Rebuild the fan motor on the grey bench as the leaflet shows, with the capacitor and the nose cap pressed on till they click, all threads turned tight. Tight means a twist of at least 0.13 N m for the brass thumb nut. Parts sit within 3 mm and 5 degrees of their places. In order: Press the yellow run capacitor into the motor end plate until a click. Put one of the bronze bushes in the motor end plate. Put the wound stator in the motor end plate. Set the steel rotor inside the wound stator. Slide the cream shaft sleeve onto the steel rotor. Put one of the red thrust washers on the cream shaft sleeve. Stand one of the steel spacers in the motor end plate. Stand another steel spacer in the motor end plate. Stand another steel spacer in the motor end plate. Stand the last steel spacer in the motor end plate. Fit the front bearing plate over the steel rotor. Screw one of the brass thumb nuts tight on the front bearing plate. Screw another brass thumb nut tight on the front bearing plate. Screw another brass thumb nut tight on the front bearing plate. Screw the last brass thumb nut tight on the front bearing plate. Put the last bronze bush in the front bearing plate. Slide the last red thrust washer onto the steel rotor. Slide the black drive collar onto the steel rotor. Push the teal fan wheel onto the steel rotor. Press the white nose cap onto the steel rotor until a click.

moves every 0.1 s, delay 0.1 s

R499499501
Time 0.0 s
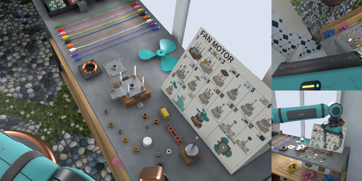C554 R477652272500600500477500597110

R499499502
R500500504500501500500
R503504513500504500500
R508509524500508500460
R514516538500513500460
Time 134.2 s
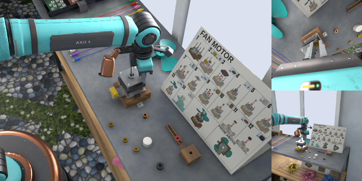C554 R504703411500600500517500401016

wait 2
R499499499500523500500
R499499499500547500500
R499499499500566500500
R499499499500572500500
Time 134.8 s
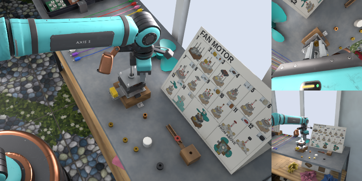C554 R504703411500600500498500400016

R499499499500574500500
R499499499500574500500
R499499498500574500500
R499499498500574500500
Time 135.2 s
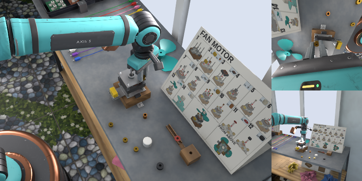C554 R504703411500600500419500442016

R498498498500574500500
R498498497500575500500
R497498497500575500500
R497498497500574500500
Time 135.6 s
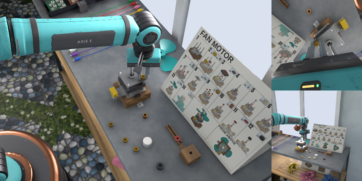C554 R504703412500600500401500511016

R497498497500574500500
R496498497500574500500
R496498498500574500500
R496498498499574501500
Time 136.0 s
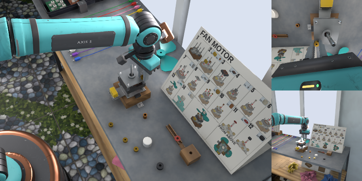C554 R504704411501600501441500581016

R496498498499574501500
R496498498500574501500
R496498499500574501500
R496498499500574501500
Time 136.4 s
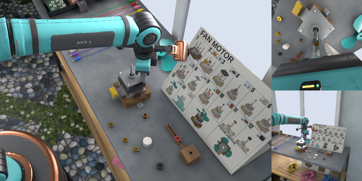C554 R504704411501600500531499595016

R496498499500575502500
R496498500500575501500
R496498500500574501500
R497498500500574501500
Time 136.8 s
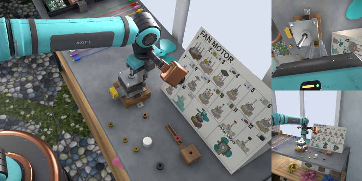C554 R504704411501600500587499550016

R497498500501574501500
R497498500501574501500
R497498500501574501500
R497498500501570501510
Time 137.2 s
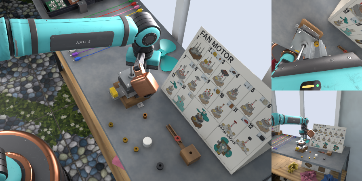C554 R504704411501600500592499460016

R498498500501551501509
hold
R500499500500510501500
R500500500500498501500
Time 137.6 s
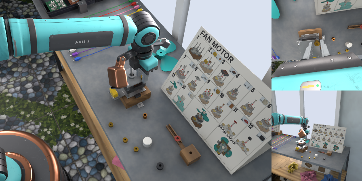C554 R503703411501600500557500418025

R499499500500477500500
R499499499500454500500
R499498499500436500500
R499499499500428500500
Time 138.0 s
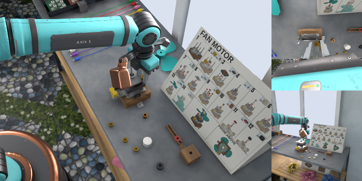C554 R504703411500600500571500430025

R499499500500426500500
R499499500500426500500
R499499500500426499500
R499498499500426499500
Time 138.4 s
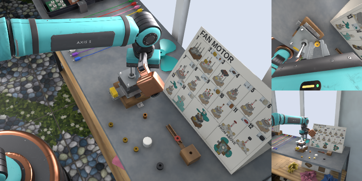C554 R504703411499600500600501504025

R499498499500426499500
R499498499500426500500
R499499500500427500500
R499499500500427500500
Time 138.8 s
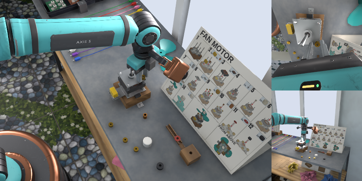C554 R504703411500600500564500577025

R499499499501426500500
R499499499501426500500
R499499499501426500500
R499499500501426500500
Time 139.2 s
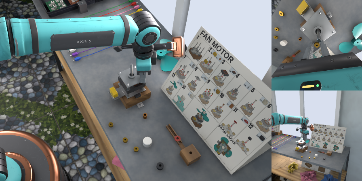C554 R504703411500600499485500599025

R499498500500426500500
R500499499500426500500
R500499499500427500500
R500499499500427500500
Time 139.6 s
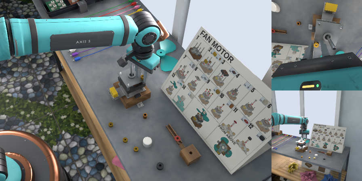C554 R504703411500600500411501546025

R499499499500427501500
R499498500500426501500
R499499500500426501500
R499499500500426500500
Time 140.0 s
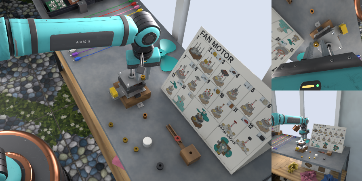C554 R504703411500600500403500476025

R499499499500426500500
R499499499500426500500
R499498499499426500500
R500499500499430500500
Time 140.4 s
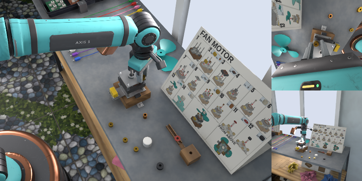C554 R503703411501600500453501412025

R499499500499450500500
R499499500500472500500
hold
R499498499500498500475
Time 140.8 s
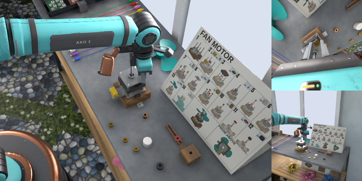C554 R504704411500600500516500401025

hold
hold
hold
hold
hold
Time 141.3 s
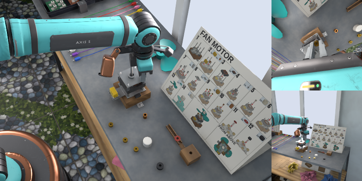C554 R503703411500600500517500401016

R500499500500523500500
R500499500500547500500
R500499499500566500500
R500499499500572500500
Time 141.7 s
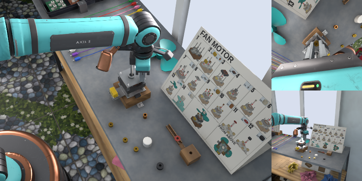C554 R503703411500600500488500401016

R499499499500574500500
R499499498500574500500
R499499498500575500500
R499499498500574500500
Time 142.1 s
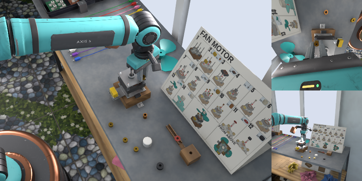C554 R504703412500600500419500441016

R498499497500575500500
R498499497500574500500
R498499497500575500500
R497498497500574500500
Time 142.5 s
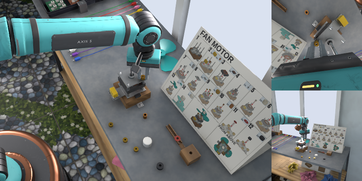C554 R504703412500600500402500521016

R497498497500575500500
R496498497499574500500
R496498497499574501500
R496498498499574501500
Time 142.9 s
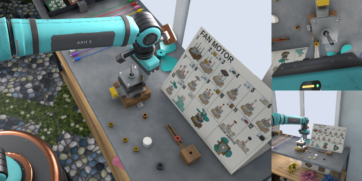C554 R505703411501600501450500587016

R496498498500575501500
R496498498500575501500
R496498499500574501500
R496498499500574501500
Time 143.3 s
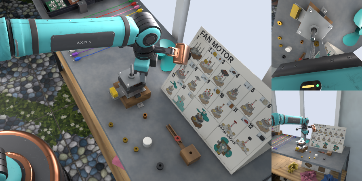C554 R504704411501600501531499595016

R496498499500574501500
R496498500500575501500
R496498500500574501500
R496498500500574501500
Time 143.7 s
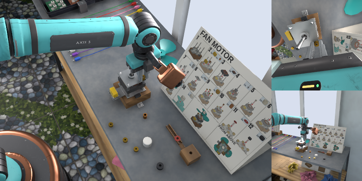C554 R504704411501600500595499531016

R497498500501574501500
R497498500501574501500
R497498501501574501500
R498498501501571501510
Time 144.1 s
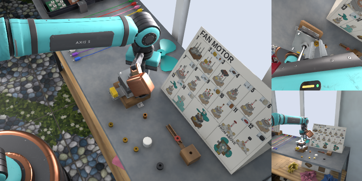C554 R504704411501600500587499451016

R498498501501551501509
R498498500501529501500
hold
R499500499500498501500
